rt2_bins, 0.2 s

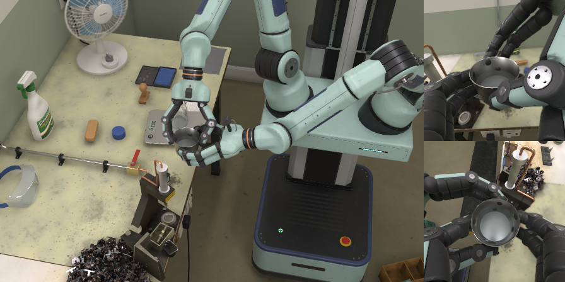R 431 -444 256, 62 3 -79, 6 -100 0, 67, tips 0 -45 176, 15 45 178, -15 44 178. L 438 -437 241, 1 -95 -31, -100 0 -2, 66, tips 0 46 176, 15 -44 178, -15 -40 178. Camera 1532 -130 1476, -66 -14 -73, -20 98 -1

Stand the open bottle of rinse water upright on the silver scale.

0 128 128 128 128 128 128 168 128 128 128 128 128 128 128 128 128 128 129 129 130 129 128 144 128 145 131 128 114 130 128 115 130
